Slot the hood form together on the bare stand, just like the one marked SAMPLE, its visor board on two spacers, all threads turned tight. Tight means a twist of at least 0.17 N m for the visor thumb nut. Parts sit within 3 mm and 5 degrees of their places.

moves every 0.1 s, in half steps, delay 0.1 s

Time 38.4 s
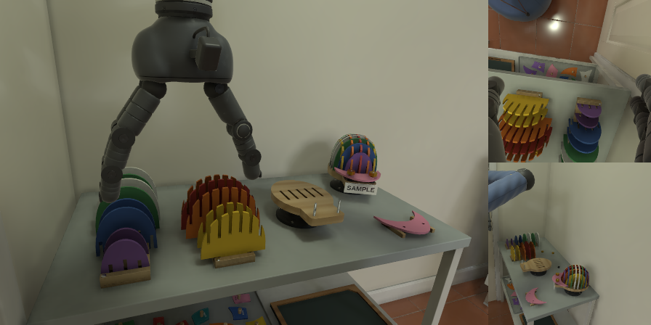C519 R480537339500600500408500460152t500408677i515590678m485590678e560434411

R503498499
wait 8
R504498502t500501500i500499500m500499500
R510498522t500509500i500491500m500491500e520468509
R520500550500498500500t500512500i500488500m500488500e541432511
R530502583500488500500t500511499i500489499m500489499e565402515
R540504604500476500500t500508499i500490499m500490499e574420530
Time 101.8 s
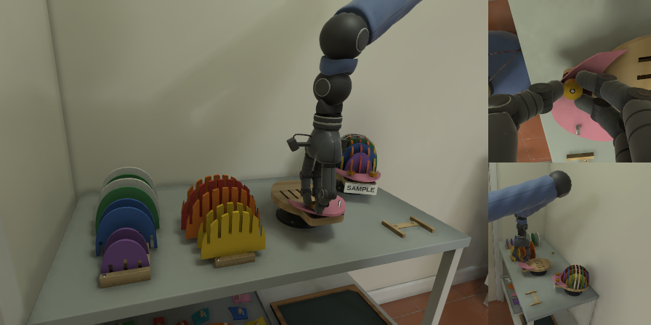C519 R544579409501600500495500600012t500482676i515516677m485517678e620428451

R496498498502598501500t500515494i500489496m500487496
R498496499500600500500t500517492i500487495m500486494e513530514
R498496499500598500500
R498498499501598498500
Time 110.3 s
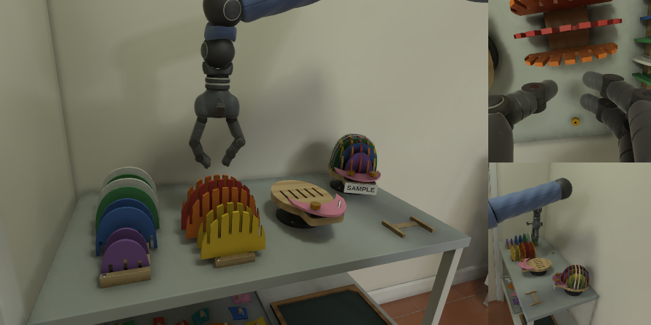C519 R482565439500600501401500487028t500474677i515524678m485524678e580439462

R471542614504488502500
R473550608504488502500
R474560600504488502500
R479574585504488502500e466558494
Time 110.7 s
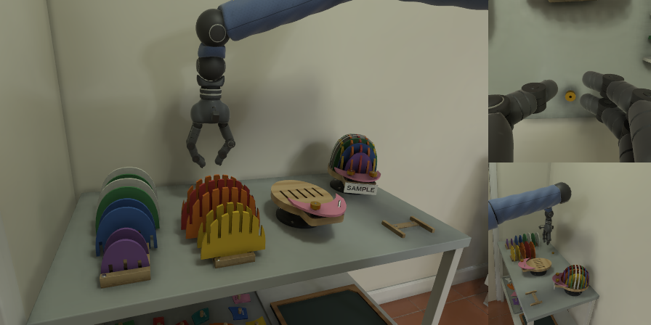C519 R475575465500600501403501477028t500474677i515524678m485524678e577445462

R480578566503488503500e470572498
R489570536e483576504
R497554512504496502500e490560502
R499528497
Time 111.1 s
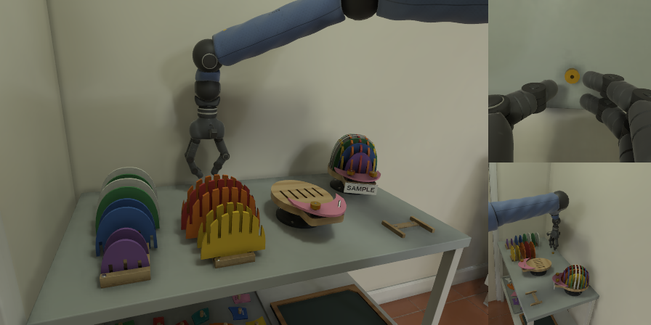C519 R471591480500600501405500469028t500474677i515524678m485524678e571458462

hold
hold
hold
R501500498
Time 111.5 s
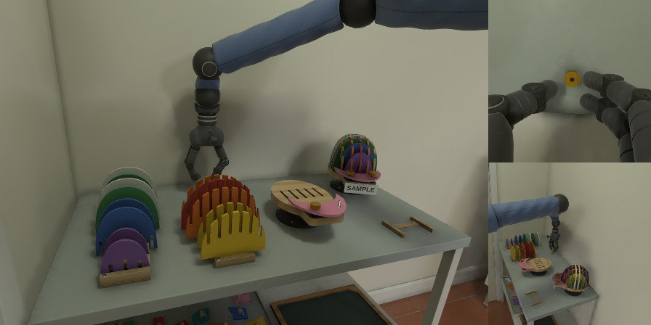C519 R471594480499600503405500469028t500474677i515524678m485524678e571461462

hold
R499498497
hold
hold
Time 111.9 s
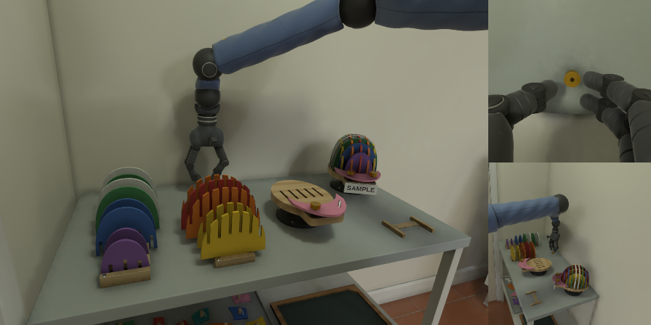C519 R471595480499600503405500469028t500474677i515524678m485524678e571462462

hold
R500508496
R501518494
R501526494
R500526496499500502500
